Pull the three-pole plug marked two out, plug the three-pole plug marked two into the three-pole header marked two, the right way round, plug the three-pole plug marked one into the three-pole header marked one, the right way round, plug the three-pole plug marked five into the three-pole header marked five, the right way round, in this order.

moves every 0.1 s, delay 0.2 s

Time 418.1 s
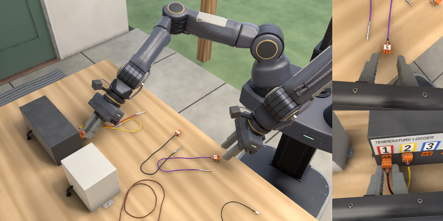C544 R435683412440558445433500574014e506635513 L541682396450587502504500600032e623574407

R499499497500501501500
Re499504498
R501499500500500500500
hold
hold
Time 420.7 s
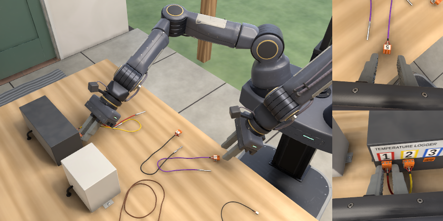C544 R433683410439558445433500574014e505636511 L541682396450587502504500600032e623574407

L496510501
L494513500
L494513499
L495510500
L498505501
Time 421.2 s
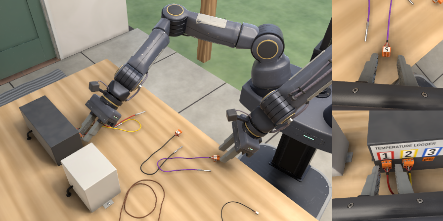C544 R433682410439557445433500574025e505636511 L539686396450587502504500600032e620577406

hold
L501499500
L501499500500500500468
hold
hold
hold
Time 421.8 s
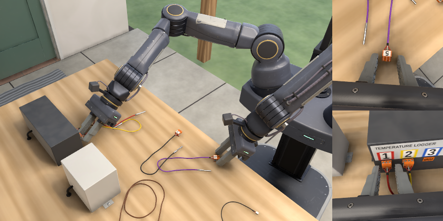C544 R433683410439557445433500574025e505636511 L537689397450587502504500600032e617579405

hold
hold
hold
hold
hold
hold
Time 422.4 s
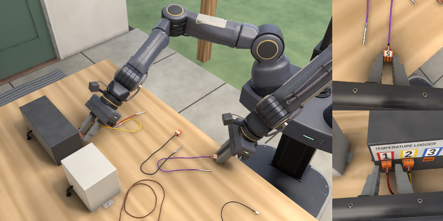C544 R433683410439557445433500574025e505636511 L537689397450587502504500600014e617579406

hold
hold
L501499499
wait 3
R507495504 L501492500
R513490509500500499500 L502485501
R518482513500501498500 L505480507499502501500
R522476513499502497500 L510481514499505502500
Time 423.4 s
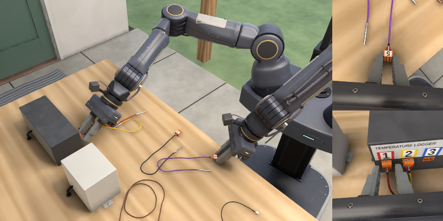C544 R433682411439557445433500574025e506635512 L537688396450587502504500600014e617578406

R525468510498504493500 L516485524499510505500
R527463507498507489500e510473508 L520488533499514507500
R530457504497508486500 L520486535498516509500
R531456505496509485500 L516482532498517510500
R532454506495509485500 L511479527499517511500
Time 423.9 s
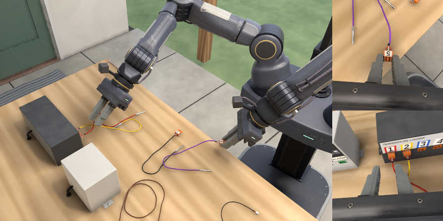C544 R444669416441562448438508578025e510623518 L543680405445584507517502599014e627573405

R533453505494509484500 L507475523500517512500
R532454505493509484500e513479505 L503471518501516512500
R532454506493509484500e513482506 L499468514501515513500
R532453507492509484500 L496466511500515513500
R531454507491508484500 L493464508500515514500
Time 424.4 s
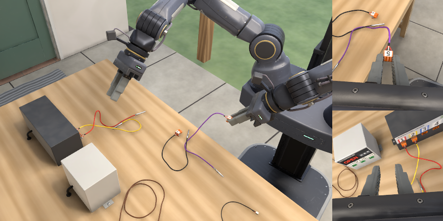C544 R460646419451571450457531585025e518609521 L548669419435572523544510589014e641573390

R530456507490508485500 L490462506501515514500
R530457507490508484500 L488460503501515514500
R529460507490507485500 L487460502501514514500
R528460507488506485500 L484459500501514515500e502528467
R527462508487506485500 L482457498501514516500e497530468
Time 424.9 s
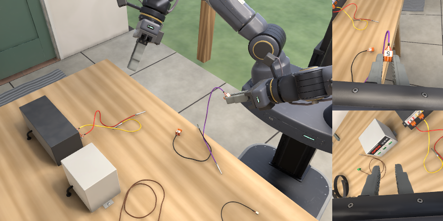C544 R474626422462575445479551584025e526600526 L544652423428557540560521577014e650580375

R525464508487505484500 L481457496501513516500
R523468508487504485500 L480457496501513516500
R521470509486503485500 L478457495501513516500
R520473509486502486500 L477457493501512516500
R519475509485501486500 L475457493501512516500
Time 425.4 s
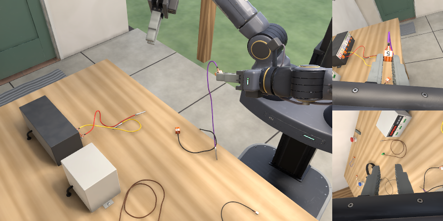C544 R489605426477569431506571570025e530599532 L534629421428535560570540559014e648593361

R517478508485500486500 L474458493500512516500
R514482509486499486500 L474459494500511516500
R513485509486497486500 L473459494500511517500e459524505
R512488509486496487500 L472462495499510517500e455524511
R510491508486495487500 L471467497499509518500e452520518
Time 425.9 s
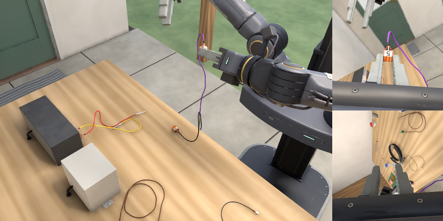C544 R497594431491553416527583549025e530607539 L520607418436515576567560544014e634606357

R508493508486495487500 L472474500498509517500e452516526
R507497503487494488500 L475487508497507516500
R506500497489494490500 L480500514496504513500
R506503490493495493500 L489505513497502508500
R505502487496497497500 L497505507498501504500
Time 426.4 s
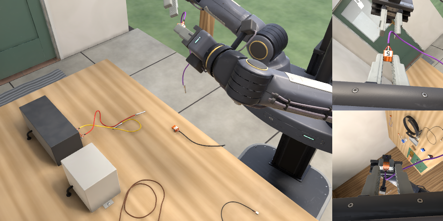C544 R501590435508531405543585531025e526622543 L505593418448501586553579531014e610616367

R505501491 L502503503
hold
R502500500500500500500
hold
R501499500
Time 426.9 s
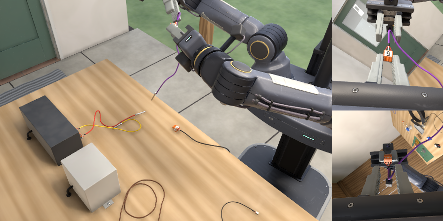C544 R503591430515523404547584528025e522627541 L502595421450499587547584528014e606618370

hold
hold
hold
hold
hold
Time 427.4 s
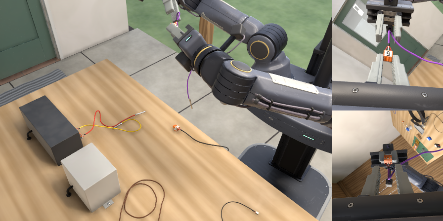C544 R503591430515523404547584528025e522627541 L502595422450500587547584528014e606618370

hold
hold
hold
hold
hold
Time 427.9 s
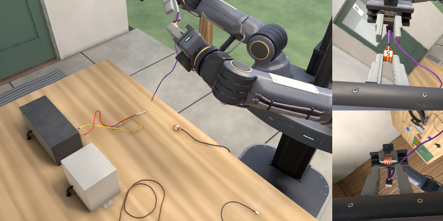C544 R503591430515523404547584528025e522627541 L502595422450500587547584528014e606618370

hold
hold
hold
hold
hold
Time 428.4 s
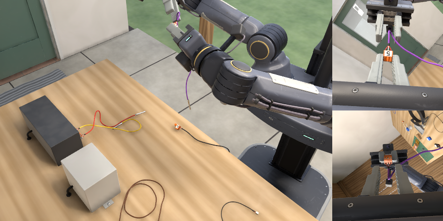C544 R503591430515523404547584528025e522627541 L502595422450500587547584528014e606618370

hold
hold
hold
hold
hold
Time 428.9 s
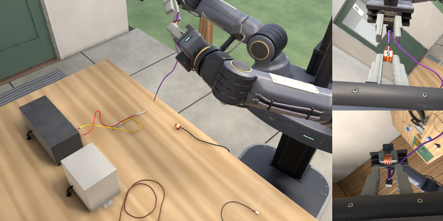C544 R503591430515523404547584528025e522627541 L502595422450500587547584528014e606618370

hold
hold
hold
hold
hold
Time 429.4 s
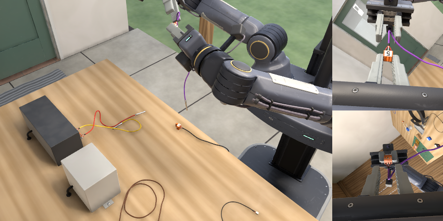C544 R503591430515523404547584528025e522627541 L502595422450500587547584528014e606618370

hold
hold
hold
hold
hold
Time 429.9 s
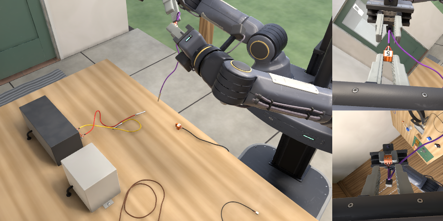C544 R503591430515523404547584528025e522627541 L502595422450500587547584528014e606618370

hold
hold
hold
hold
hold
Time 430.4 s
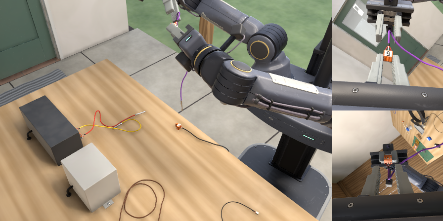C544 R503591430515523404547584528025e522627541 L502595422450500587547584528014e606618370

hold
hold
hold
hold
hold
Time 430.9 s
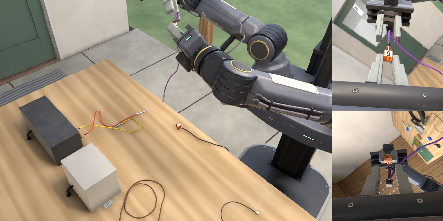C544 R503591430515523404547584528025e522627541 L502595422450500587547584528014e606618370

hold
hold
hold
hold
hold
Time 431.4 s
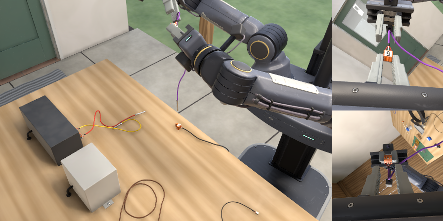C544 R503591430515523404547584528025e522627541 L502595422450500587547584528014e606618370

hold
hold
hold
hold
hold
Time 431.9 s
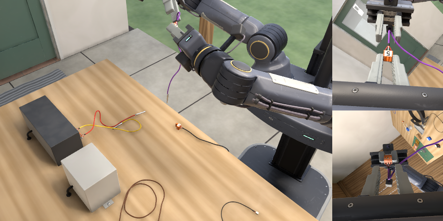C544 R503591430515523404547584528025e522627541 L502595422450500587547584528014e606618370

hold
hold
hold
hold
hold
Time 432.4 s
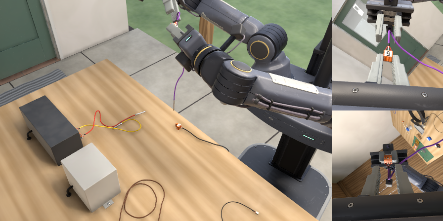C544 R503591430515523404547584528025e522627541 L502595422450500587547584528014e606618370

hold
hold
hold
hold
hold
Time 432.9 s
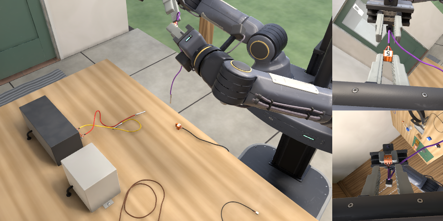C544 R503591430515523404547584528025e522627541 L502595422450500587547584528014e606618370

hold
hold
hold
hold
hold
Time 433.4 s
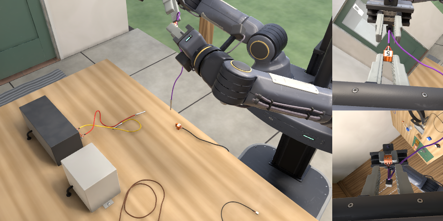C544 R503591430515523404547584528025e522627541 L502595422450500587547584528014e606618370

hold
hold
hold
hold
hold
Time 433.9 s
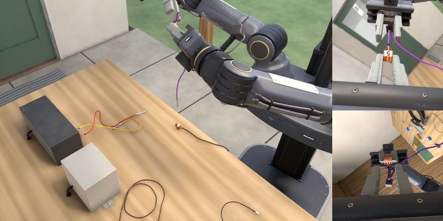C544 R503591430515523404547584528025e522627541 L502595422450500587547584528014e606618370

hold
hold
hold
hold
hold
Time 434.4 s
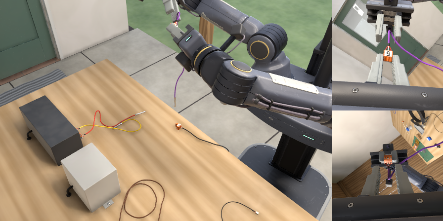C544 R503591430515523404547584528025e522627541 L502595422450500587547584528014e606618370

hold
hold
hold
hold
hold
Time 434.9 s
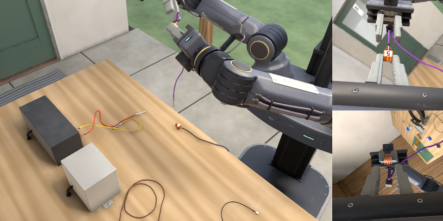C544 R503591430515523404547584528025e522627541 L502595422450500587547584528014e606618370

hold
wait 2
R503500497
R504501493500500499500
R505502488
R505503485501500500500
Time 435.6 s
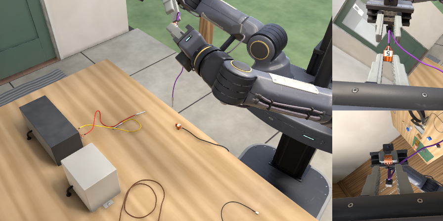C544 R503591430515523404547584527025e522627541 L502595422450500587547584528014e606618370

R504503486501500500500
R504502489
R503501494
hold
hold
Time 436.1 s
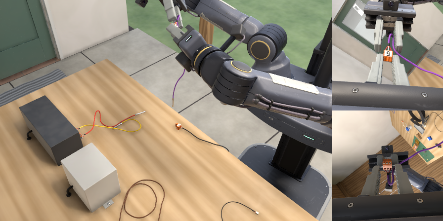C544 R504593424515524404548583528025e520625538 L502595421450500587547584528014e606618370

R502499500500500500475
hold
hold
hold
R501499500
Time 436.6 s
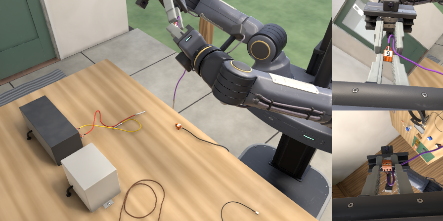C544 R504593423515524404548583528025e520625538 L502595422450500587547584528014e606618370

hold
hold
hold
hold
L502499500500500500518
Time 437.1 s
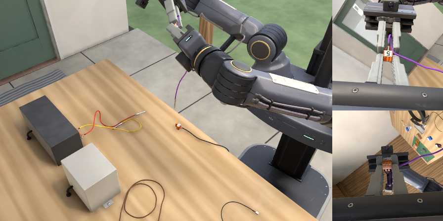C544 R504593423515524404548583528014e520625538 L502595422450500587547584528014e606618370

hold
hold
hold
L502499499
L505499494
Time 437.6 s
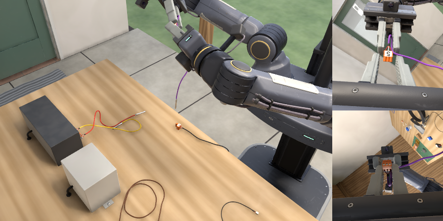C544 R504593423515524404548583528014e520625538 L502595422450500587547584528032e606618370

R501499501 L509499488500500500492
R497499505501500502500 L514501481500499499500
R489499511502499504500 L516504478499498498500
R478499520503499507500 L512510485499496494500
R468501527505499510500 L506516496499494491500
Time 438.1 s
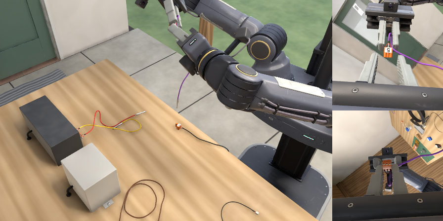C544 R503593424515525404547583529014e520625538 L504595417449500586548583528032e609618367

R461502532506499512500 L502521505498492488500
R459503532506499513500 L501524506498491487500
R458504531507500514500 L501525507498491486500
R457506530507500515500 L500525507498491486500
R455508529508501516500 L501524507497491486500e507484505
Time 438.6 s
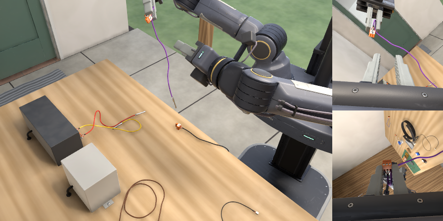C544 R486594438512535407532587537014e519625536 L507604414441512580558575532024e618613362

R454511527508501516500 L501525508497491486500
R455513524509501517500 L501524508497491487500
R454516521509502518500 L501525508497491486500
R456518517510502518500 L501524507497491486500
R457522513510502518500 L501525508497491486500
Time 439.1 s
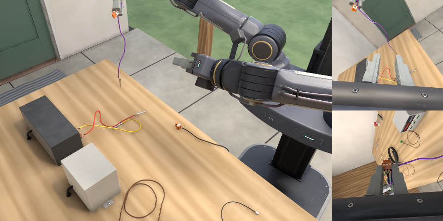C544 R462600452500549413508587549014e517620530 L506618418434531569569561539024e622605365

R460525508510502518500 L502525508497491486500
R462529505510503518500 L502526507496490486500
R466531500511503518500 L502525507496490487500
R469534496511502518500 L502525507497490487500
R472536492511501517500 L503526506497491486500
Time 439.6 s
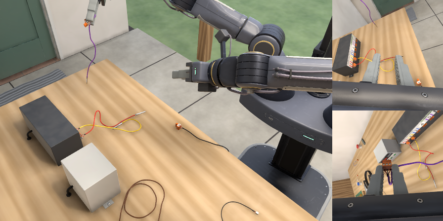C544 R440612459480561423484576563014e514620525 L506631422434551555575545548024e622594374

R475539490511501517500 L503526506497491486500
R479543487511500517500 L503526506497491487500
R481546485511499517500 L504527506497490487500
R484548484511498516500 L504527505497490486500e485498522
R488549483511497516500 L505527505497490486500
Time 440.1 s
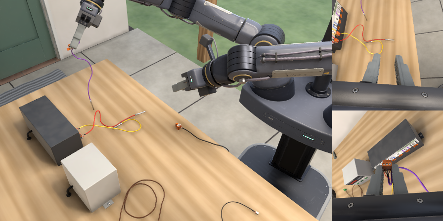C544 R426632455460566436465553577014e512627525 L507645425440569542575529559024e617588386

R491549483510496516500 L505528503497491487500
R492551484510494516500 L506530503498491487500
R494549487510493516500e497531499 L507530501498491486500
R496548489509492515500e498531500 L509532500499491486500e483509515
R495545490508491514500 L509535498499491487500e482511511
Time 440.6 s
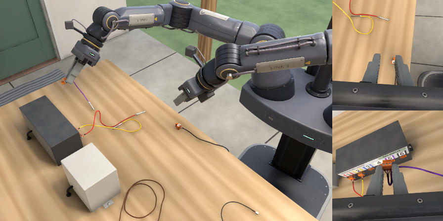C544 R418659446445563446448525582014e510639526 L508660427453583529569515571024e610588397

R493535491506492512500 L508535496500492489500
R491526490504494508500 L506536498500495491500
R490512489502497504500 L501528500500497495500
R493502492 L500515502
hold
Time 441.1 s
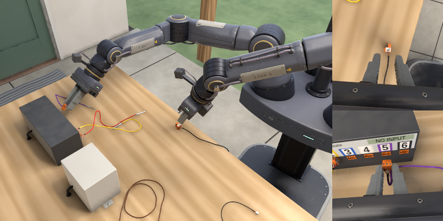C544 R414680441439557445434501575014e509652524 L512679426469592522560501580024e602594402

hold
hold
R501499500
hold
hold
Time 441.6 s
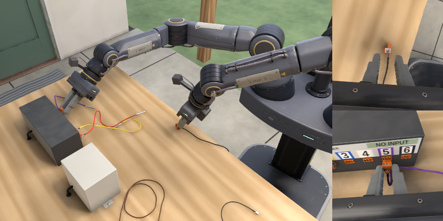C544 R412681439439557445433500575014e508653521 L511683427470593522560500580024e600596403

hold
hold
hold
hold
R501499500
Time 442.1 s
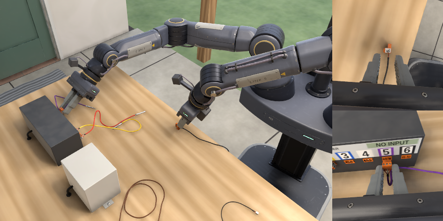C544 R412681438439557445433500575014e508653521 L511683427470593522560500580024e600596403

R500500499501500501500
R498500498
R498499497
R499498497
hold
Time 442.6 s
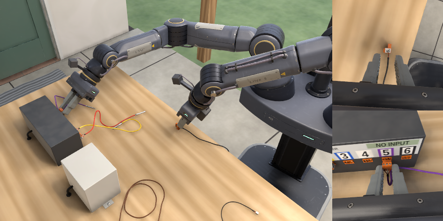C544 R411681438438557446434499575014e508653520 L511683427470593522560500580024e600596403

hold
hold
hold
R502498499
R503497499
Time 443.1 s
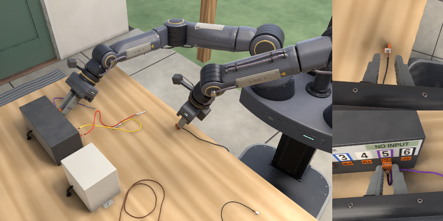C544 R411681438439558446434499575014e508653519 L511682427470593522560500580024e600596403

R502497499
R500498499
hold
hold
hold
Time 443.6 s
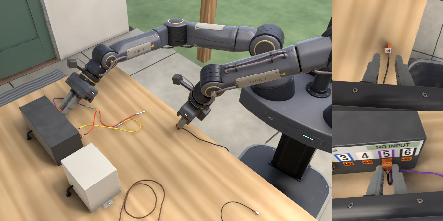C544 R411681438439558446434499575014e507653519 L511683427470593522560500580024e600596403

R499498498
R497498496
R495498495
R494498494
R494498494
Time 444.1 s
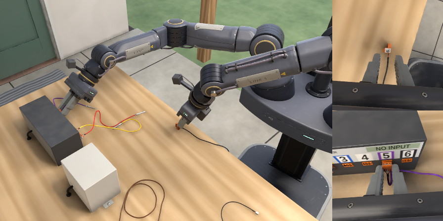C544 R410681437439558446433499575014e507653518 L511682427470593522560500580024e600595403

R494498494
R495498495
hold
R497498497
R500498499
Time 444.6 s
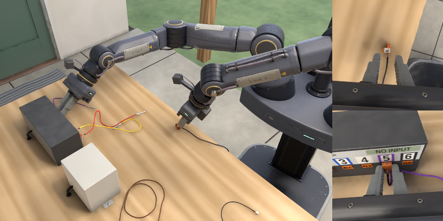C544 R409681436439559446433499574014e506653516 L512682427470593522560500580024e600596403

R502498501
R504498502
R504498502
hold
hold
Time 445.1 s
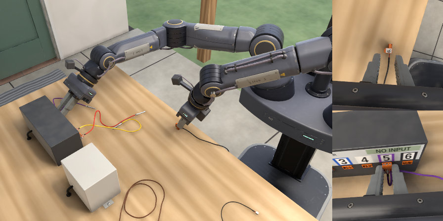C544 R409681436438557446434499575014e507653517 L511683426470593522560500580024e600596403

R502498500500500500500
hold
R502498501
hold
R502498500
hold
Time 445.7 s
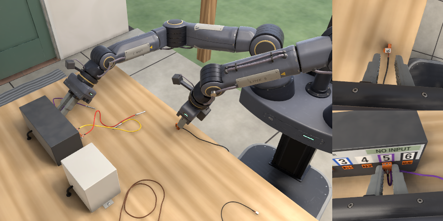C544 R409681436438557446434499575014e507653517 L511682427470593522560500580024e600595403

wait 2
R502498500500500500511 L501500500
L500503500
L499506501
L498511502
R501499501 L497514503
L497513503
L498509503
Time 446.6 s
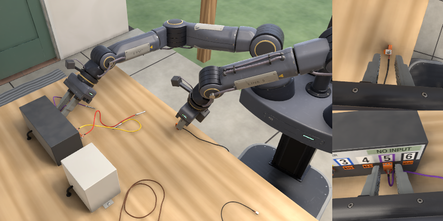C544 R410681436438557446434499575025e507653517 L511685427470593522560500580024e599597404

L500504502
L501501501
hold
L501499500500500500476
L501499500
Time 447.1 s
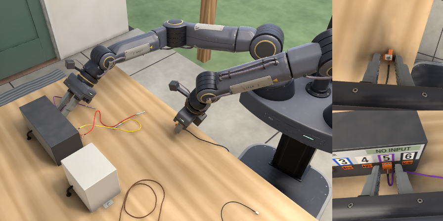C544 R409681436438557446434499575025e507653517 L509690428470593522560500580024e596600404

hold
hold
hold
hold
hold
